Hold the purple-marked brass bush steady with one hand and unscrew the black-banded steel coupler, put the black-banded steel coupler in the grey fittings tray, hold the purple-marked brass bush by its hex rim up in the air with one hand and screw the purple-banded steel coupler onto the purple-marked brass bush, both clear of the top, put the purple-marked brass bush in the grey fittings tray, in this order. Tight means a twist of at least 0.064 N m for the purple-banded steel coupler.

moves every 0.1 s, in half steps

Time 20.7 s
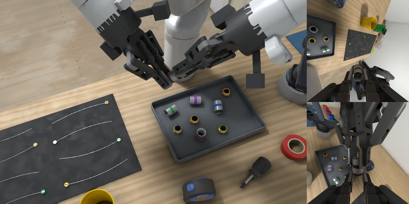C558 R503612333563567460479466409021e470511425 L511606333425566493448435444022e630501343

L500500500574434508500
L500500500572436507500
L498500500572436507500
L498500500574434508500
L498500500574434508500
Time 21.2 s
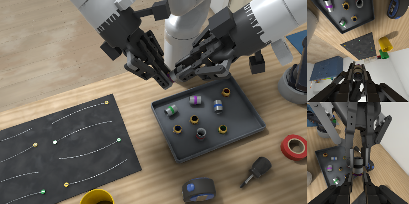C558 R503612333563567460479465409021e469511425 L511606333426566493505495400022e630501344

L500500500572436507500
L500500500556450507510
L500500500526476503500
L498500500506494500500
hold
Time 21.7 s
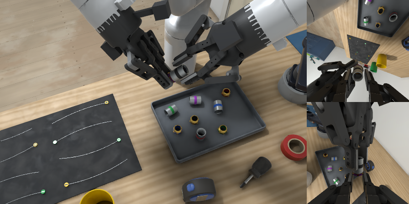C558 R503612333563567460478466409021e469511425 L511606333425566493540535415032e630501343

hold
hold
hold
hold
L500500500468530496500
L500500500436558493500
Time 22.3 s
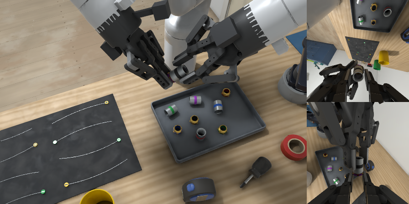C558 R503612333563567460478466409021e469511425 L511606333426566493525518405032e629501343

L500498500426564492500
L500500502426564492500
L500502500426566492500
L500500498426566492500
L500500500428564495500
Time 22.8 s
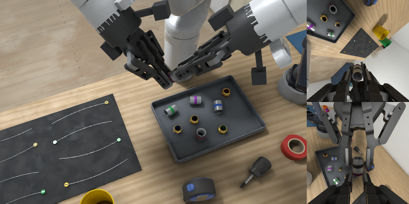C558 R503612333563567460478466409021e469511425 L511606334426566493463450421032e630501344

L500502500428564493500
L500500498426564492500
L500500502426564492500
L500500500428564493500
L500500500428564493500
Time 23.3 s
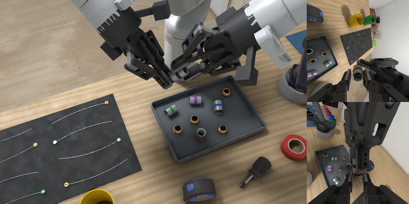C558 R503612333563567460478466409021e469511425 L511606333426567493433426505032e630501343

L498498498428564495500
L500500502426566494500
L500500498426564492500
L500502502428564493500
L500500500428564493500
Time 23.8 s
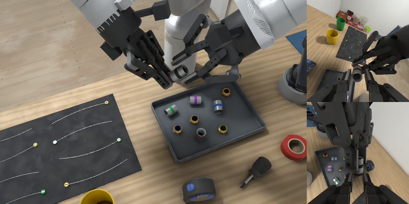C558 R503612333563567460478466409021e469511425 L511606334426566493461465585032e629501343

L500500498428564493500
L500500500428566493500
L500500498428566493500
L500500500428564495500
L500500500426564494500
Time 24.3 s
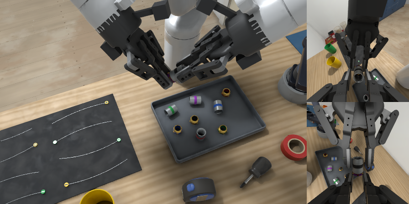C558 R503612333563567460478466409021e469511425 L511606333425566493522535591032e629501343

L500502502426566492500
L500500500428564493500
L500498498428564493500
L500500502426564492500
L498500498426564492500
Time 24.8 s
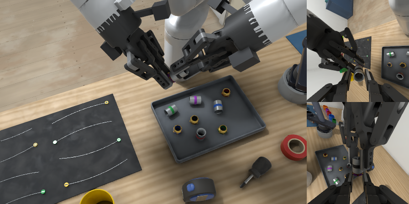C558 R503612333563567460478466409021e469511425 L511606334425566493564575518032e630501344

L500502502428566493500
L500498498428564493500
L502502502432560493500
L498500500460536496500
L502504498488510497500
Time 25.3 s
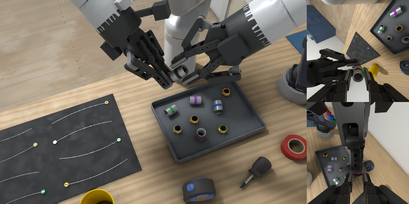C558 R503612333563567460478466409021e469511425 L511607333425566493559561448032e629501344

L500498500
L500500502500500500468
L500500500
hold
hold
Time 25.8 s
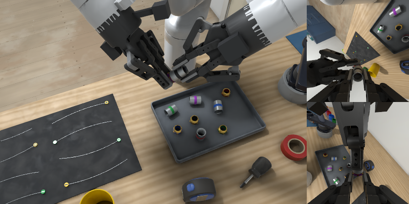C558 R503612333563567460478466409021e469511425 L511607333425566493559561448022e629501343

hold
hold
L500500500506494500500
L500500500534470504500
L500500500562446507500
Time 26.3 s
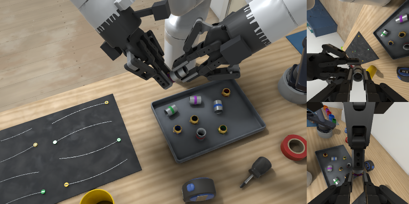C558 R503612333563567460478466409021e469511425 L511607333425566493565570470022e629501343

L500500500572436507500
L498500500574436508500
L498498500574436508500
L500498500574434508500
L500500500574434508500
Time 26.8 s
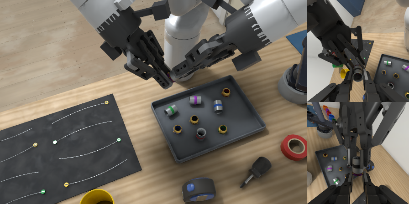C558 R503612333563567460478466409021e469511425 L511606333426567493549561562022e629501343

L500500500572436509500
L500500500572436509500
L498498500574434508500
L498498500574436508500
L500498500574436508500
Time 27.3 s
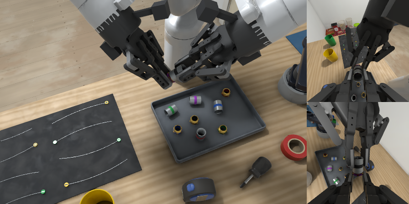C558 R503612333563567460478466409021e469511425 L511606333426566493490500600022e629501343

L500500500574434508500
L500500500574434508500
L500500500572436507500
L500498500572436507500
L500498500574434508500
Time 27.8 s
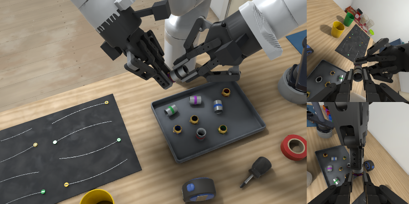C558 R503612333563567460478466409021e470511425 L511606333426566493440438550022e630501343

L498500500574434508500
L498500500572436507500
L500500500572436507500
L500498500574434508500
L500500500574434508500
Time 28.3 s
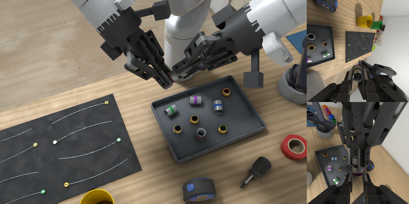C558 R503612333563567460478466409021e470511425 L511606333426567493442431457022e630501344

L498500500574436510500
L500500500572436507500
L500498500574436508500
L500500500574434508500
L500500500574434508500
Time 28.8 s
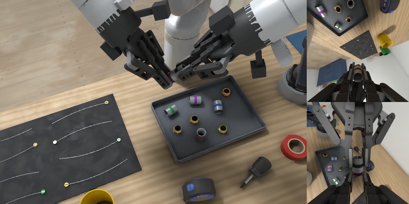C558 R503612333563567460479466409021e469511425 L511606334425566493495484401022e630501343

L500500500568440507510e500500502
L500500500542464504500e500500502
L498500500514488501500
hold
hold
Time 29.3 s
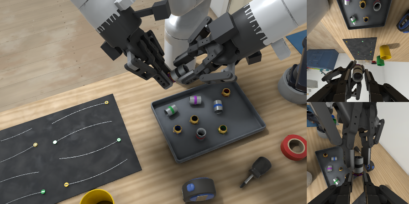C558 R503612333563567460478466409021e469511425 L511606333425566493519510402032e629501343

hold
hold
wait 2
L500500500468528496500
L500500500436556493500
L500500500428564493500
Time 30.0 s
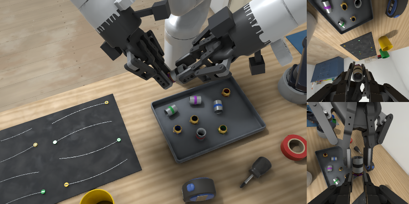C558 R503612333563567460478466409021e469511425 L511606333426566493490479403032e630501345

L500500500428564493500
L500498498428564495500
L500500500428564493500
L500500500428564493500
L500502504428564493500
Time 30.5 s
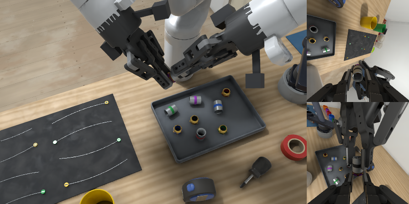C558 R503612333563567460478466409021e469511425 L511606334426567493440429462032e629501343

L500500498428562495500
L500500500428564495500
L500500500428564493500
L500500500428562493500
L500500502428564493500
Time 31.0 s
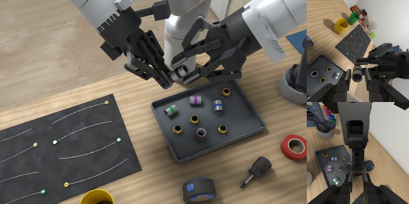C558 R503612333563567460478466409021e469511425 L511606334426567493441440553032e630501343

L500502500428564493500
L498498498430562495500
L500500500428564495500
L502500500428564493500
L500500500428562493500
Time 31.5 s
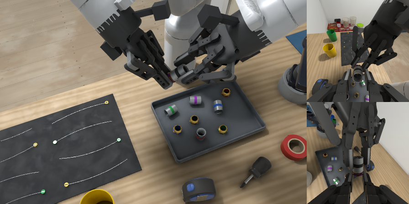C558 R503612333563567460478466409021e469511425 L511606333426566493491501600032e629501343

L498500500428564493500
L500502500428564493500
L500500498430564493500
L500500502430564493500
L500498498428562495500
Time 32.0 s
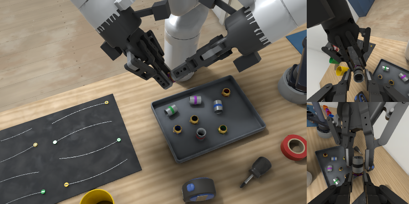C558 R503612333563567460478466409021e469511425 L511606333425566493548562562032e629501343

L502500502428564493500
L500502500428564493500
L498498498428562493500
L500502502428562493500
L498500500430564493500
